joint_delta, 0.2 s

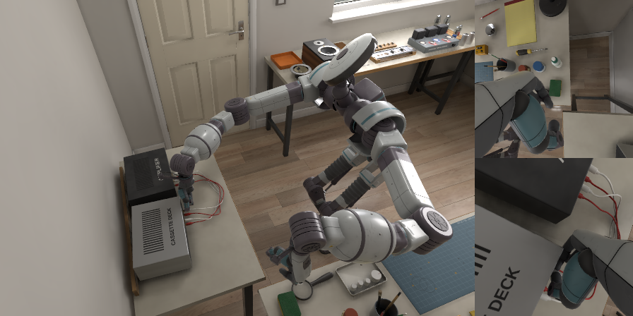R joints 111 12 -77 57 81 -87 144, 920 80 65, 10 70 -71, -15 -69 -71, 0, tips 23 45 132, 27 69 135, 9 56 78. L joints 121 74 -66 84 95 -110 134, 706 577 332, 34 -61 -72, 41 -59 70, 16, tips 24 -33 133, 25 -84 135, 8 -54 93. Torso joints 349. Base. Camera 944 1005 1277, -20 -68 -70, -95 32 -4

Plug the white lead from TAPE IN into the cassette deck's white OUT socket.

R502488502472499501491500t505519491i505479485m500500500 L499498499496499500498501t500500500i500499500m500500500 B500500500
